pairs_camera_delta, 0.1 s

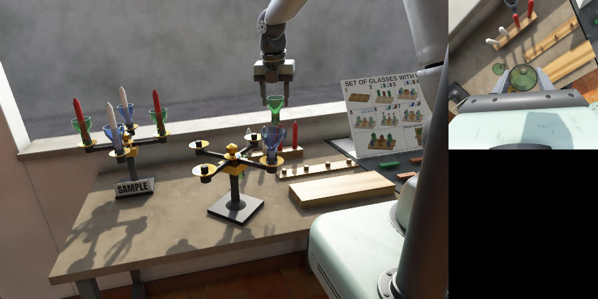R 156 -146 869, 14 82 56, 93 8 -35, 55. Base. Camera 488, -7 -91 -40

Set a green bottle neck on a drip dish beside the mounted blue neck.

position x=-41 y=+4 z=-37 rotation rx=+0.0 ry=-0.7 rz=-0.5 grip=-3 | base forward=+0 left=+0 turn_left=+0.0
